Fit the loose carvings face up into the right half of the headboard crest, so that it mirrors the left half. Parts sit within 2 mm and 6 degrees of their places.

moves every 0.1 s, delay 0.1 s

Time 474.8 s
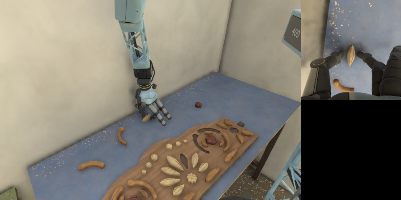C534 R489660446502600499583498444034t500470676i530622660m500527678r470624657e491495383

Rm500495500
Rt500504500m500495500
Rt500504500m500496500
Rt500504500
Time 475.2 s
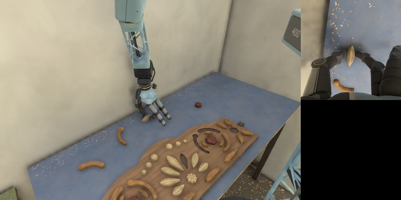C534 R489661446502600499583498444026t500474676i530621660m500522678r470624657e491494384

R500501500500500500500t500499500m500499500
Rt500502499i500502498m500495498r500499502
Rt500502499i500499501m500494498r500496504
Rt500503499i500497502m500494498r500493506
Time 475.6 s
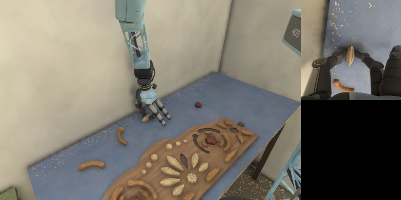C534 R489661446501600499583499444022t500475675i530620661m500520678r470624657e491494384

R500493499i500497503r500493506
R501481499i500497502r500492506
R504470492500498500500i500495504r500492506
R511465479500494500500m500496499
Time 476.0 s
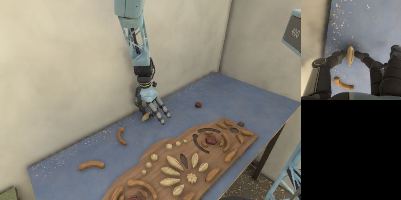C534 R489656445501600499583499444022t500475675i530616664m500520678r470616664e491491383

R519473462500489500500r500495503e500459490
R525487450500486499500i500499500r500498501
R527498447499484499500i500502499
R525500452499485499500i500501499e506480505
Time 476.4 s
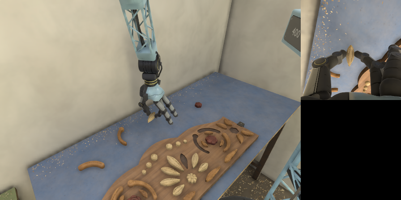C534 R498647429501600500591499458022t500475675i530612667m500520678r470610668e491475380

R523500457499485499500i500498501e496492486
R522501457499485499500i500498501m500495498r500499501e486502467
R522500455499484500500i500497502e482508456
R523500454500483500500i500496502m500496499r500498501e481512447
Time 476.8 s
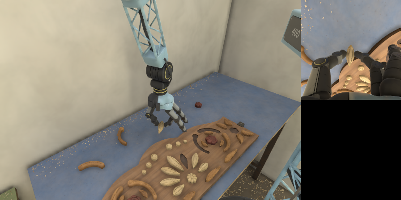C534 R508647411502600500598498479022t500475675i530612667m500520678r470610668e490470375

R526500454500483500500i500497502r500499500e481515439
R526500451500483499500i500499500e484519435
R526500448500483499500r500502499e487520430
R527501447500484499500i500501499e491522427
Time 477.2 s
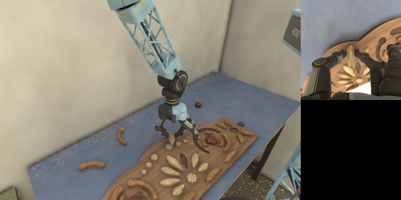C534 R519647391502600501600498504022t500475675i530609669m500520678r470608669e484476350

R526500450500486500500
R523501456500489500500
R517505469499493500500
R510508482499496500500
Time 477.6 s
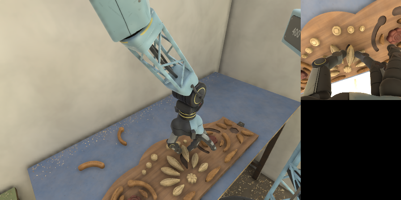C534 R530648372502600501597498522022t500475675i530609668m500520678r470610668e482485322

R504507492
R501503497
hold
hold
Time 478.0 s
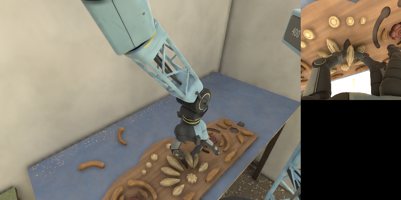C534 R532650369502600501597498524022t500475675i530609668m500520678r470610668e483489316

Ri500501499r500503498
Ri500503498
Rr500503498
Ri500503498r500503498
Ri500503498r500503498
Ri500503498r500503498
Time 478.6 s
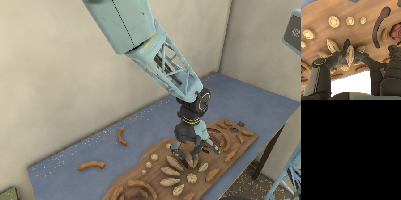C534 R532650369502600501597498524022t500475675i530613665m500520678r470615665e483489316

Ri500503498r500503498
Ri500503498r500503498
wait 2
R496500504500501502500
R493500508499502504500
R493502508499502505500
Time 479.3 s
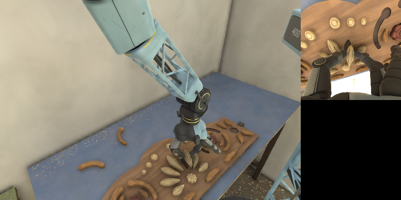C534 R530650370500600501597500523022t500475675i530616663m500520678r470618663e483489317

R495505506499501504500
R498508502
R499509500500500501500
R500508500
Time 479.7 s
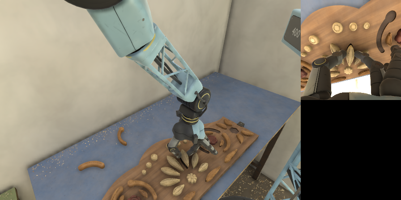C534 R528652372496600499597504522022t500475675i530616663m500520678r470618663e482492320

R500506500
hold
R500501500
hold
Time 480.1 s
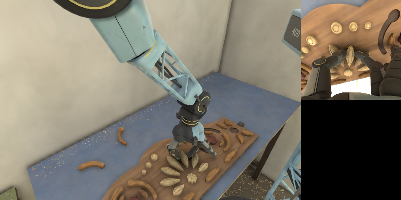C534 R528654372495600499597505522022t500475675i530616663m500520678r470618663e482495320

hold
Rt500501500i500502499m500498500r500501500
Rt500499500i500499500m500499500
Ri500499500m500501500
Rt500499500
Rt500499500m500501500r500501499
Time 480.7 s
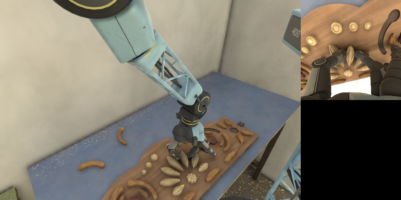C534 R528654372495600499597505522023t500474676i530616664m500521679r470617664e482495320

Rt500498500m500502500
Ri500501500m500502500r500502498
Ri500504498m500504500r500506495
Ri500505497r500505496
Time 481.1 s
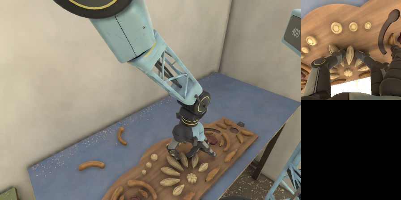C534 R528654372495600499597505522027t500473676i530616663m500522678r470615665e482495320

Ri500504497r500505496
R500494500r500505495
R499483501
R488479507500501500500t500501500i500502499r500504496
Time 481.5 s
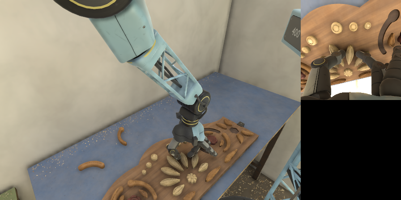C534 R528654372495600499597505522030t500472676i530621660m500525679r470619662e482494320

R470483517i500502498
R454491527500501499500t500500501i500502498r500508493e501465530
R448496531500501498500i500502498e503470539
R446499531500501498500i500503497r500505496e504473543
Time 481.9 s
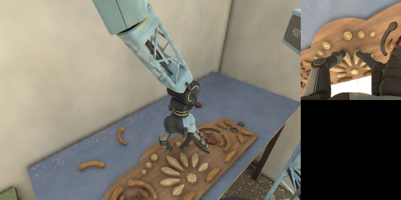C534 R517647377495600499598505521030t500473676i530621660m500526679r470619662e482481327

R445500531500502498500r500503497e506476547
R447500530i500505496
R452500528501502499500t500500499i500503497
R457499525i500504496e504496523
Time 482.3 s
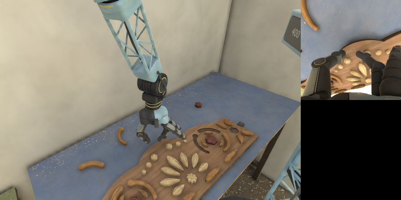C534 R495647389498600500598502519030t500472676i530621660m500526679r470624658e484471346

R456499524500501499500i500501499e499507503
R454500525500501499500i500501499e495517488
R451501527501502499500e493526482
R449501529501502499500e493532484
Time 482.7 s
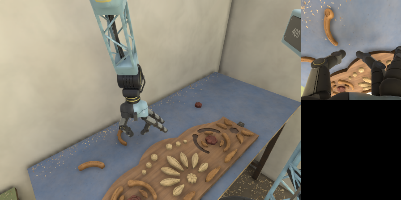C534 R476646399500600500599500517030t500472676i530625657m500526679r470625657e484473349

R453505527500501499500
R462512522500501499500
R476517514
R489518505
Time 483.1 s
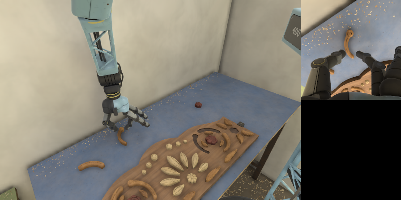C534 R456649410503600500599497515030t500472675i530624657m500525679r470625657e482488345

R498514501
R501507500
hold
hold
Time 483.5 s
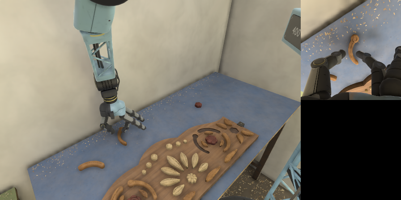C534 R454654411503600500599497515030t500472675i530624657m500526679r470625657e482494347

R500505499t500501500m500497499
R499510499500501500500t500499500m500498499
R500513500t500503499i500497503m500494498r500497503
R499511500t500501500i500501500m500499500r500501500
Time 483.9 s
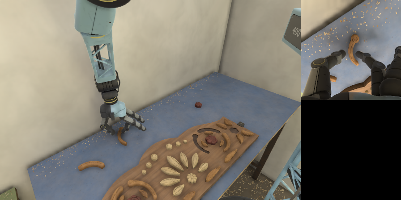C534 R454656411503600500599497514029t500472675i530624657m500524678r470625657e482495347

R501509500t500504501m500499501
R500507500t500501500i500499501m500498500r500499500
Rt500500501i500500499m500500501r500500499
Rt500501500i500501499m500499500r500501499
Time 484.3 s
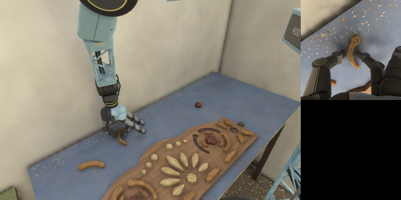C534 R453660411503600500599497514024t500475676i530624658m500522678r470624658e482499348

Rm500501500r500503497
Rt500501500i500504496r500503497
Rt500502500i500502498m500498500r500504496
Rt500505500i500502498m500495500
hold
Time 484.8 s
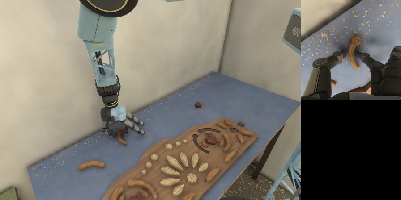C534 R453660411503600500599497514022t500476676i530622659m500521678r470620662e482499348

Rt500505500m500495500
Rt500505500m500495500
Rt500505500
Rt500502499i500502498m500496498r500504497
Rt500502498i500498502m500494497r500500499
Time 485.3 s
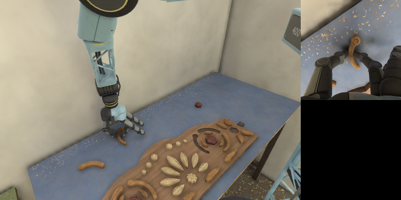C534 R453660411503600500599497514012t500481676i530622660m500516679r470620661e482499348

R501498500t500505498i500496504m500492497r500497502
R500488500i500495504m500493498r500494505
R502477499i500496503r500492506e498480492
R513468496i500496503r500492506
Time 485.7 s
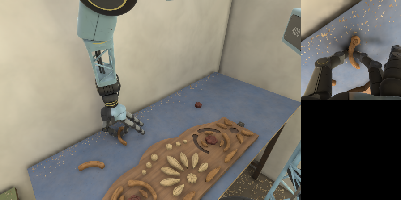C534 R453659411503600500599497514011t500481676i530617663m500515678r470618662e482497348

R529468492t500504499i500495503r500495504
R545478489i500495503r500495503
R557491487i500496503r500497502e505468512
R561499485500499499500i500494503r500500499
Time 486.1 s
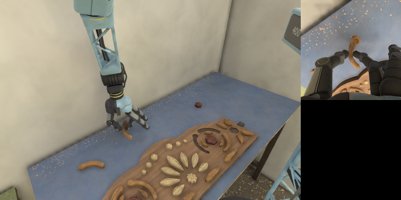C534 R464647408502600501599498514011t500481676i530612667m500515678r470611668e482482347

R561500483i500495503r500498501
R558500484e510479532
R555500486i500499501r500496502e508489525
R553500486499499499500e502498506
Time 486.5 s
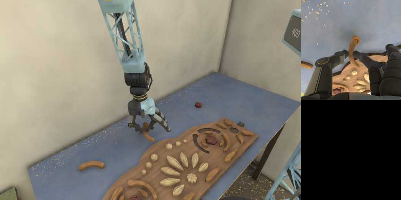C534 R489647403502600501599498515011t500481676i530606670m500515678r470608669e486470359

R553500485e496508489
R554500485e492517477
R557500486
R560500485
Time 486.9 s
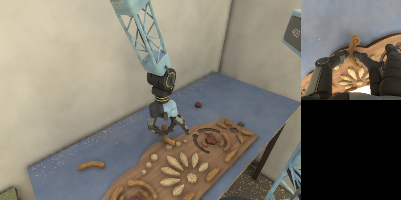C534 R511647398502600501599498516011t500481676i530606671m500515678r470605671e485473356

R561500484500499500500
R558500485
R552500487
R541502490
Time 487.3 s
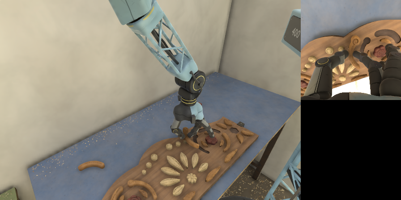C534 R536647392502600501599498517011t500481676i530606671m500515678r470605671e482485347

R526507494
R514508496
R505505498500500499500
hold
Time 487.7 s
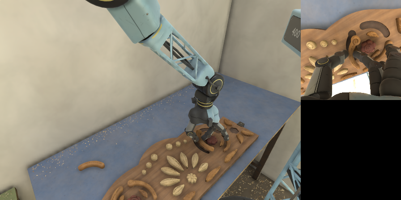C534 R548649390502600501599498517011t500481676i530606671m500515678r470605671e482495345

R499500500
hold
hold
R494501504500500497500
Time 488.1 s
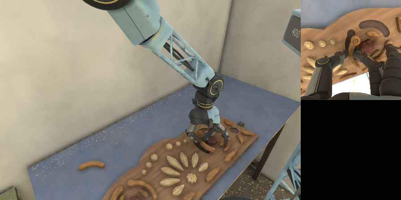C534 R549649389503600501599497517011t500481676i530606671m500515678r470605671e482496345

R489501508500501493500
R488503508501501492500
R491505506501501494500e500490503
R496507502
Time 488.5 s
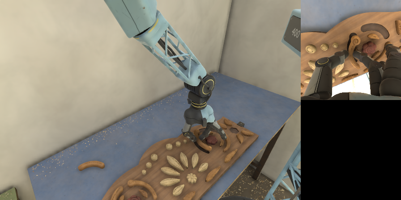C534 R546650391509600501598491516011t500481676i530606671m500515678r470605671e482490347

R499509501500500499500
R500509501
R500506500
hold
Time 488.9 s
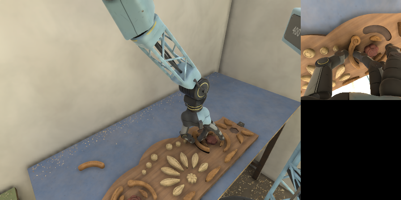C534 R544654392513599502598487515011t500481676i530606671m500515678r470605671e482492348

R500501500
hold
hold
Rt500503499m500495498
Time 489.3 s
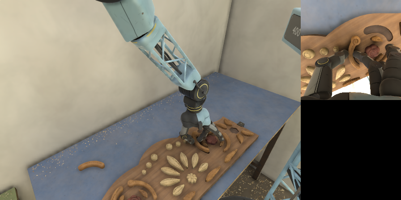C534 R544654392512599502598487515011t500481676i530606671m500515678r470605671e482493348

Rt500501500m500498500
Rt500499500m500501500
hold
Rt500499500
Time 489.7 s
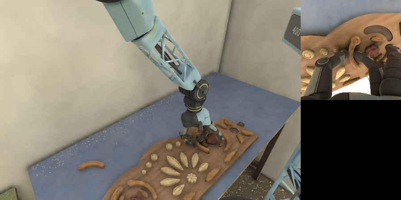C534 R544654392512599502598487515013t500481676i530606671m500517679r470605671e482493348

Rt500498500m500501500
Rt500496500m500503500
Rt500496500
Rt500496500
hold
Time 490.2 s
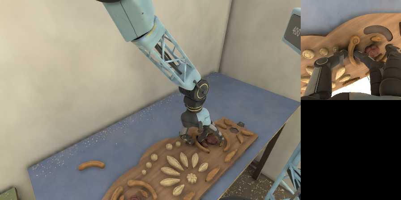C534 R544654392512599502598487515017t500479676i530606671m500519679r470605671e482493348

R500498500t500497500
R498488499t500498500
R493478498500499500500t500501500i500506496r500506496
R473479494500496500500i500512492r500512492
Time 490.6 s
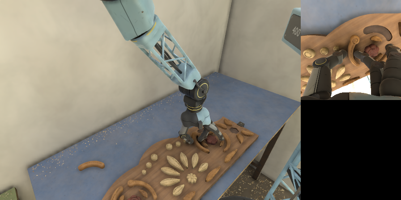C534 R544652392513599502598487515021t500476676i530606671m500520679r470605671e482491348

R452488490500492501500t500502500i500515489r500513491
R438496488500488501500i500512491r500510493
R435499487500486501500i500508493r500508494
R434500487499484502500r500506495
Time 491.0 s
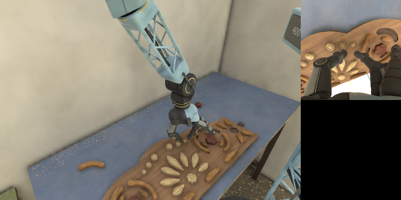C534 R527646388511599503596488526020t500477676i530620661m500520679r470618662e483477343

R434500487499483502500i500502498r500505496e504481497
R435501487499482502500e503485498
R435500487499481503500i500501499e501493489
R434499487498480503500e498501475
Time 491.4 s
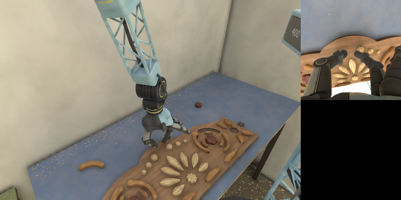C534 R500647382509600505587490548019t500478676i530624657m500520679r470625657e484469342

R435500486498480502500e497509464
R434500486498481502500e497514462
R434500487499482502500
R435501488499484502500
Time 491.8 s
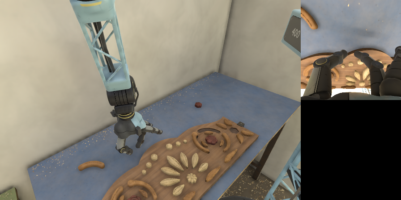C534 R473646375505600504570494571019t500478676i530624657m500520679r470625657e484472328

R437502488499485502500
R445507489498488502500
R456513491499491502500
R476518496499495501500e498526498
